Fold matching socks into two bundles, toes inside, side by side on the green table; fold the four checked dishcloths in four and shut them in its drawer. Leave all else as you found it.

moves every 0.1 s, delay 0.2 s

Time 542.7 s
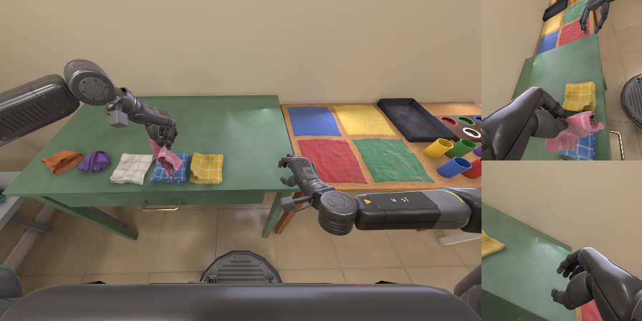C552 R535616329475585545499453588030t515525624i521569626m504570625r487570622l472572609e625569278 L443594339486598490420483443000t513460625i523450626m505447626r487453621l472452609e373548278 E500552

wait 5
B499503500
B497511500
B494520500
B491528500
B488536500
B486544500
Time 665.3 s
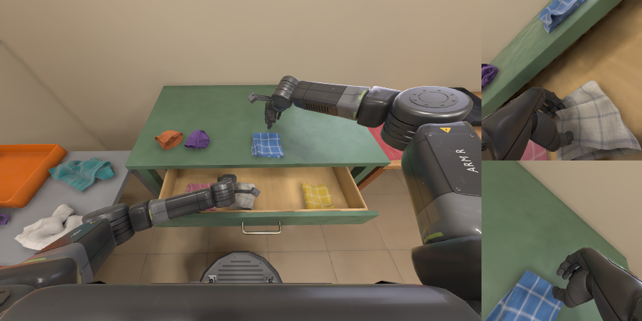C552 R530618393500600495498505600022t515529624i521565625m504565625r487566622l472568609e584550315 L491665335500600499500499400056t515489625i521416626m504418625r488419623l471414610e415611284 E500552

Lt500511499i501491499m500487500l501496498
L499502500499500500500m500489500l500499500
L499501499t500501500i500500499
Lt500495501i500503501m500500501r500503500l500502501
Lt501487502i499506502m500506501r500505500l500502501
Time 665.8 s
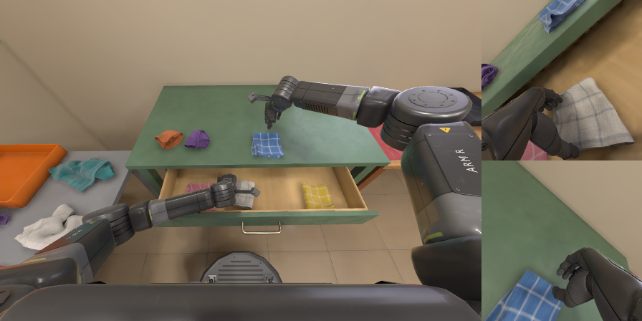C552 R530619393500600495498505600022t515529624i521565625m504565625r487566622l472568609e584550315 L491665335500600499499499400089t515506624i521402625m504401625r487405622l473406607e415611284 E500552

Lt501481501i499509501m500509500r500504500
Lt501480500i500510501m500509500
Lt500487500m500507500r500502500l500502501
Lt500494499i500507499m500508500r500506500l500506501
Lt500500499i500506499m500508500r500509500l500509501
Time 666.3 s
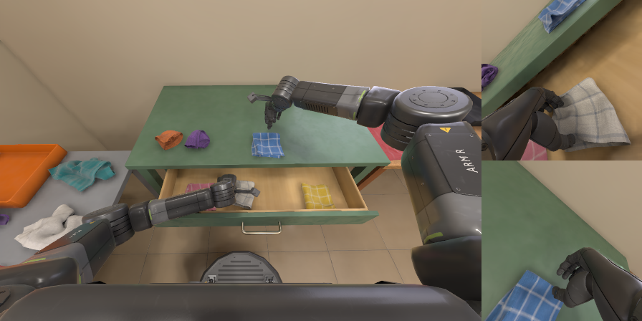C552 R530619393500600495498505600022t515529624i521565625m504565625r487566622l472568609e584550314 L490665335500600499499499400057t516483625i521412627m504409625r488410622l473408608e415611283 E500552

Li500505499m500508500r500510500l500509500
Li500504500m500507501r500509500l500507500
L499500499t499501500l500505500
Lt499501500r500504500l500504500
Li500502500m500503500r500503500l500503500
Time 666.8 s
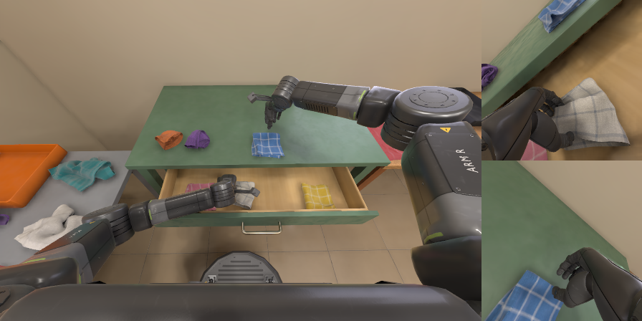C552 R530619393500600495498505600022t515529624i521565625m504565625r487566622l472568609e584550314 L490665335500600499499499400049t516483624i521419626m504419625r488423622l473421609e415611284 E500552

Lm500503500l500502500
Lr500502500l500502500
hold
Li500501500m500502500
Lr500501500l500501500
hold
Lm500502500
hold
Lr500501500
Li500501500
Ll500501500
hold
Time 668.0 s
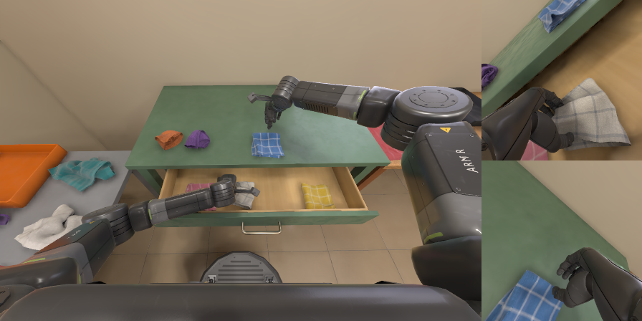C552 R530619393500600495498505600022t515529624i521565625m504565625r487566622l472568609e584550314 L490665335500600499499499400046t515484624i521422626m504423625r488428622l472427609e415611284 E500552

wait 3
L500496498
L500491498r500498500l500498500
L500487499m500500501r500495500l500495500
L500484500m500499500r500494500l500494500
L499483498
L499483495
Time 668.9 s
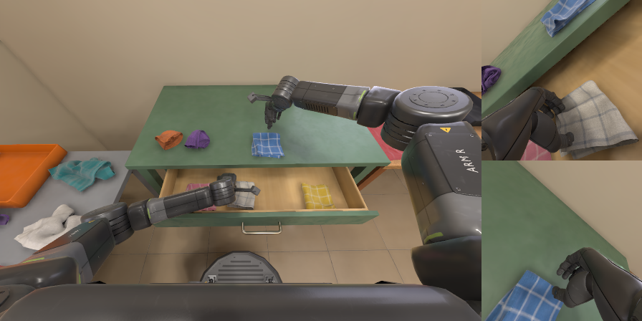C552 R530619393500600495498505600022t515529624i521565625m504565625r487566622l472568609e584550314 L490661335500600498500498400046t515484624i521422626m504423625r488424622l472422609e415610284 E500552

L498484493
L497484493
L497485492
L496486491e495495503
L496489491
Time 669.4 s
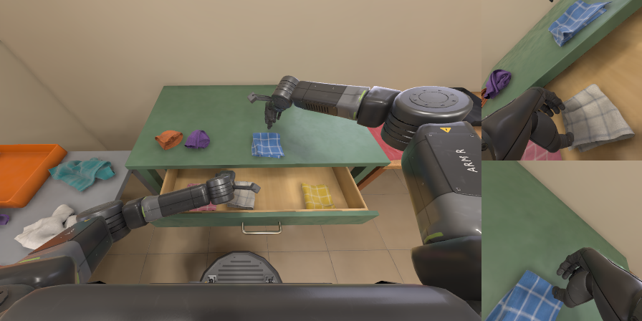C552 R530619393500600495498505600022t515529624i521565625m504565625r487566622l472568609e584550314 L489653332500600498500498400046t515484624i521422626m504423625r488422622l472420609e413608285 E500552

L496491492
L498494495499500500500
hold
L500499499
hold
